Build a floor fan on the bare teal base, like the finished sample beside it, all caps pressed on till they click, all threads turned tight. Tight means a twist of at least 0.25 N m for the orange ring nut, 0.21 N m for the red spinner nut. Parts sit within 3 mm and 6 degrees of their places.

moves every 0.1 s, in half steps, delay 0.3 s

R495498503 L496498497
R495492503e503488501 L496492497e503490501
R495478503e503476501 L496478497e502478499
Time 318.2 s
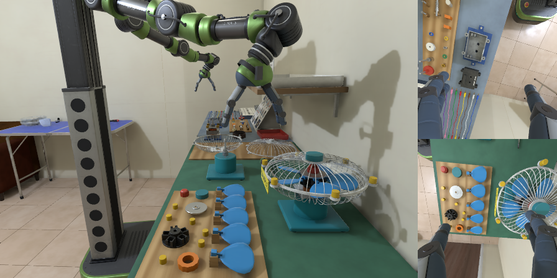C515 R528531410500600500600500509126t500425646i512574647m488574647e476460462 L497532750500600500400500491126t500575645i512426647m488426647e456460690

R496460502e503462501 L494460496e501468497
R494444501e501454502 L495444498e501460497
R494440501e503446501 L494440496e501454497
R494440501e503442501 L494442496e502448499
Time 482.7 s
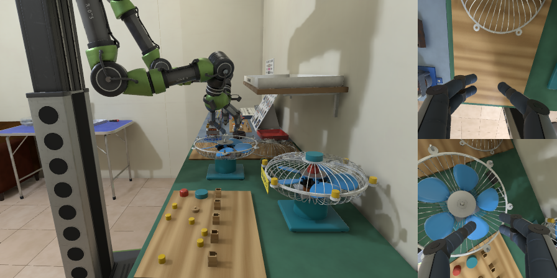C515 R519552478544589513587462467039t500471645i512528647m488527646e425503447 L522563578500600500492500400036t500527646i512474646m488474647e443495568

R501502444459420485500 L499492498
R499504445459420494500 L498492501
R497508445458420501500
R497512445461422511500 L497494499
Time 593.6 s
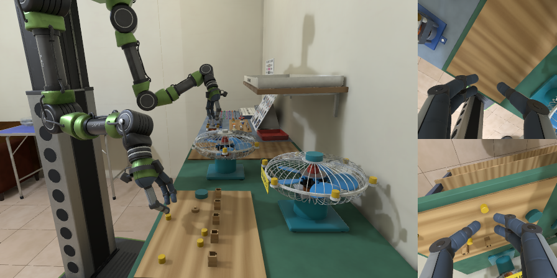C515 R469589409540591513516479597022t500480645i512519647m488519646e376533464 L508557579500600500544500410032t500525645i512476646m488476646e422532574

R499524499
R497516500500500500500
hold
hold
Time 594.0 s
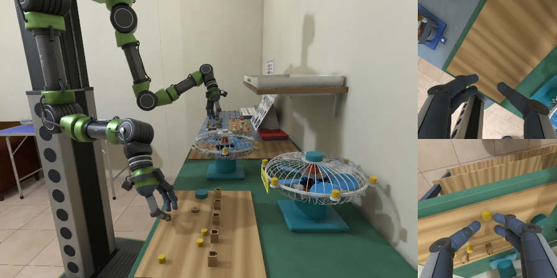C515 R469594409541590513516479597022t500480645i512519647m488519646e376533464 L508557579500600500544500410032t500525645i512476646m488476646e422532574

Rt500503500i500496500m500497500
Rt500504500i500495500m500496500
Ri500495500
Rt500504500i500495500m500496500
Rt500504501i500495500m500496501
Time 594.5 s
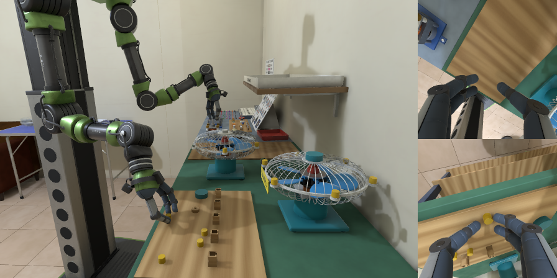C515 R469596409540591513516479597019t500481645i512517647m488517646e376533464 L508557579500600500544500410032t500525645i512476646m488476646e422532574

Rt500504501i500495500m500496501
Rt500499500i500499499m500495500
Rm500494499
Rm500494499
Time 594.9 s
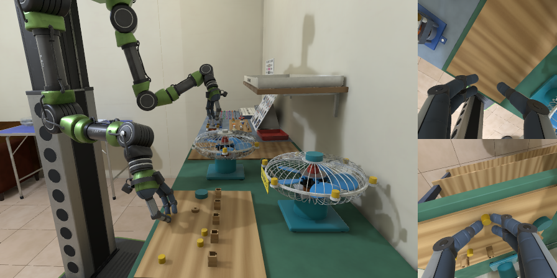C515 R469596409540591513516479597011t500485646i512513647m488513647e376533464 L508557579500600500544500410032t500525645i512476646m488476646e422532574

Rt500501500m500497500
Rt500505498i500496499m500499499
Rt500509497i500494498m500497498
Rt500510496i500491497m500495497
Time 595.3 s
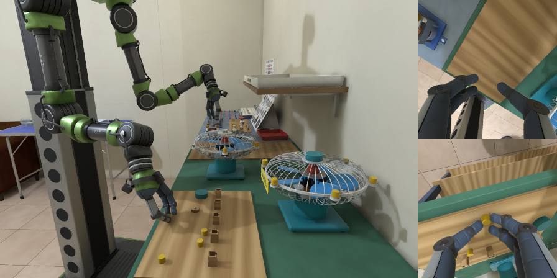C515 R469596409540591513516479597009t500484645i512513647m488507646e376533464 L508557579500600500544500410032t500525645i512476646m488476646e422532574

Rt500505498i500493498m500498499
Rt500501500i500494498m500502501
hold
hold
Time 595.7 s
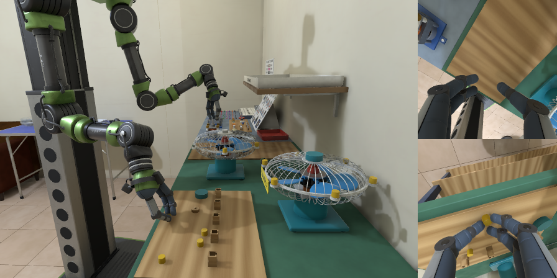C515 R469596409540591513516479597004t500488644i512513647m488503644e376533464 L508557579500600500544500410032t500525645i512476646m488476646e422532574

R500480500
R502460504
R511440515
R524430533
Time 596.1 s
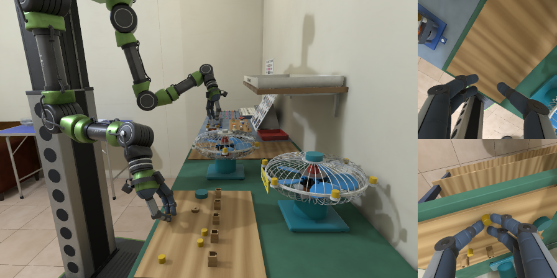C515 R469596409540591513516479597006t500486645i512513647m488505645e376533464 L508557579500600500544500410032t500525645i512476646m488476646e422532574

R542420555500498497500
R558414575
R569414591500496497500
R575418599t500504499i500494498m500499500
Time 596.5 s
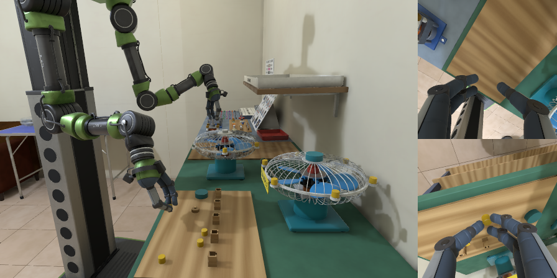C515 R472585413541591513516479597006t500486645i512513647m488506645e376533464 L508557579500600500544500410032t500525645i512476646m488476646e422532574

R578424602501496499500t500505498i500493497m500499499
R581428604501496499500t500506498i500492497m500498499
R582432608501496499500m500498499
R584438610500496497500t500503499i500494498m500501500
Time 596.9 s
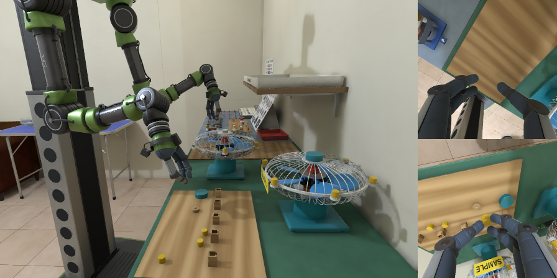C515 R484571429541590513514480597006t500486645i512513647m488505645e383533462 L508557579500600500544500410032t500525645i512476646m488476646e422532574

R584442613t500502499
R584446613500496497500m500502501
R584452613
R585456614501496499500
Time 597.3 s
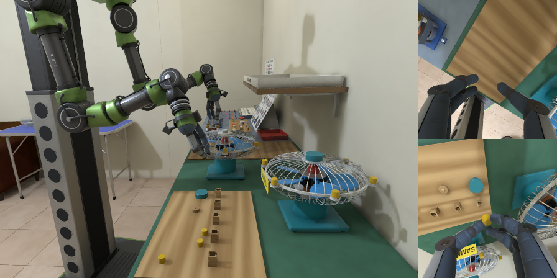C515 R498559448542590513512480597005t500487645i512513647m488504645e396531463 L508557579500600500544500410032t500525645i512476646m488476646e422532574

R587464615
R588470617501496499500
R587480618
R588488620m500499500
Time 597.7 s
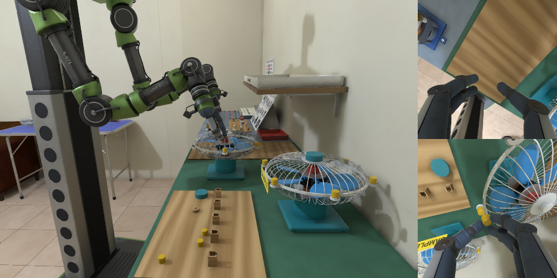C515 R514551468543589514510480597006t500486645i512513647m488506646e413526468 L508557579500600500544500410032t500525645i512476646m488476646e422532574

R588500617500498500500t500504499
R590512612501498501500t500505498i500493497m500498499
R582526597502498504500t500506498i500492497m500498499
R571536579t500507498i500491497m500497499
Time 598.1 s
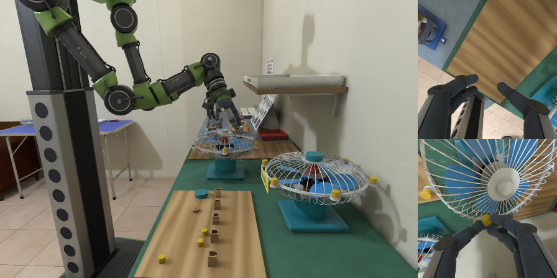C515 R530548489543589514509480598006t500486645i512513647m488506646e429517478 L508557579500600500544500410032t500525645i512476646m488476646e422532574

R552538553503498503500t500507497i500490496
R534534531m500498499
R516522512501500501500t500507498i500489496m500498499
hold
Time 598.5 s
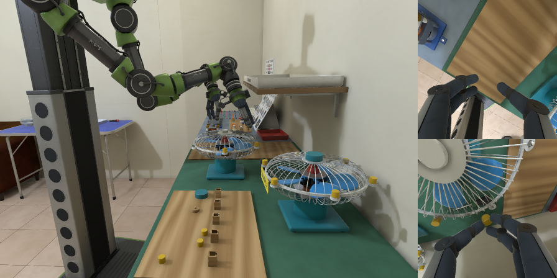C515 R544553506540590515508480598004t500487645i512513647m488503645e442503487 L508557579500600500544500410032t500525645i512476646m488476646e422532574

Rt500504499i500491496m500501500
Rt500501500i500493498m500504502
hold
Rt500502499
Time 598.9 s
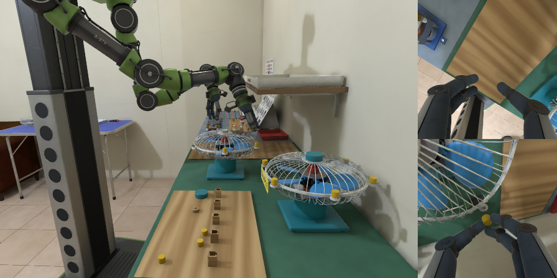C515 R547557509539591516508480598003t500487645i512513647m488501644e445500488 L508557579500600500544500410032t500525645i512476646m488476646e422532574

Rt500503499m500501500
R497498497
hold
R497498497
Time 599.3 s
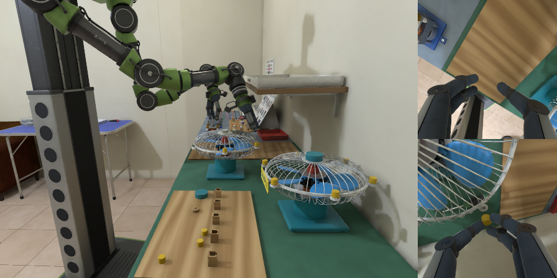C515 R547557509539591516508480598006t500486646i512512647m488505645e445500488 L508557579500600500544500410032t500525645i512476646m488476646e422532574

R497498497
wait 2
R496508499
R493518502
R493522502501500501500
R494518500
R497514500
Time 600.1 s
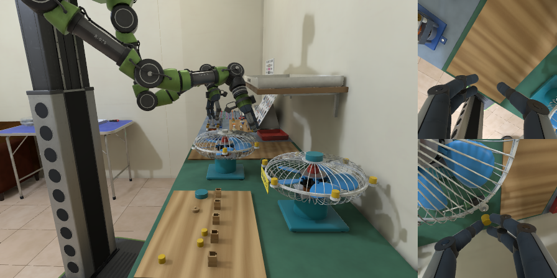C515 R547559509539591516508479598006t500486646i512512647m488505645e445500488 L508557579500600500544500410032t500525645i512476646m488476646e422532574

R497514497
R497510497
hold
hold
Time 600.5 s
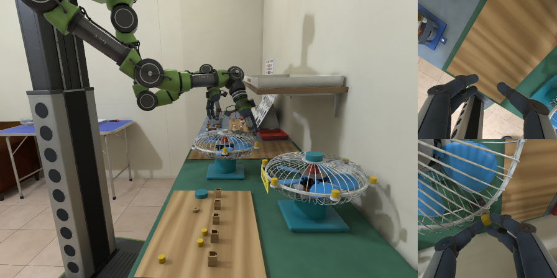C515 R547562509539591516508479597006t500486646i512512647m488505645e445499488 L508557579500600500544500410032t500525645i512476646m488476646e422532574

hold
Rt500503499i500496498
Rt500501500i500498500
Rt500499500i500501500m500501500
Rt500498500i500502500m500503500
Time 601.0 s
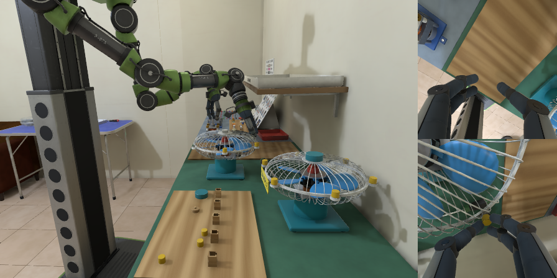C515 R547563509539591516508479597006t500486646i512512647m488505645e445499488 L508557579500600500544500410032t500525645i512476646m488476646e422532574

Rt500496500i500503500m500504500
Rt500496500i500503500m500504500
Rt500496500
hold
